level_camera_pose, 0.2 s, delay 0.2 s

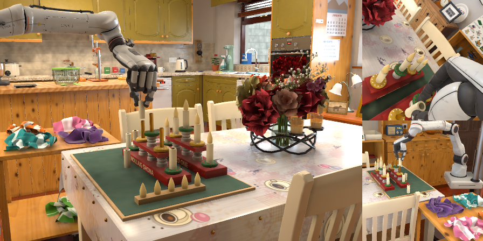R -135 141 1160, -1 100 -2, 85 0 -52, 6, tips 22 47 176, 23 84 178, 9 64 89, -15 60 80, -31 59 72. Camera 1136, 0 18 98, 100 1 0
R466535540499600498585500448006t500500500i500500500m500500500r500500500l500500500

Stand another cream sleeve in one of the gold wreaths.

R467538541499600498585500448000t502514496i502487496l501500500
